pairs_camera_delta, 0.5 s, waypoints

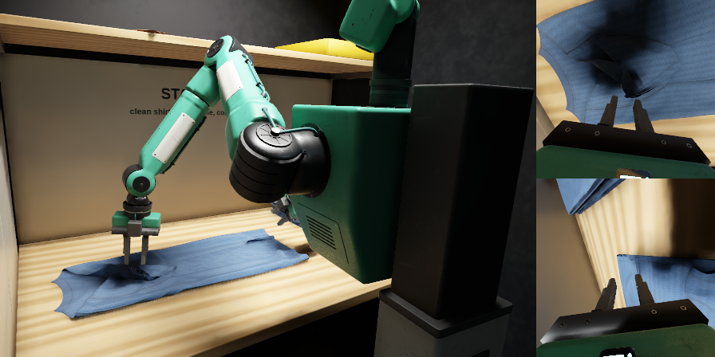R 36 130 1250, -41 55 73, 36 83 -43, 35. L -342 207 947, -11 97 20, 98 7 20, 29. Base. Camera 493, 4 -98 -21

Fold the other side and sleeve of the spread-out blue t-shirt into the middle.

R: position x=+0 y=+0 z=+0 rotation rx=+0.0 ry=+0.1 rz=+0.0 | L: position x=-8 y=+16 z=+8 rotation rx=+1.5 ry=-14.5 rz=-6.4 grip=+1
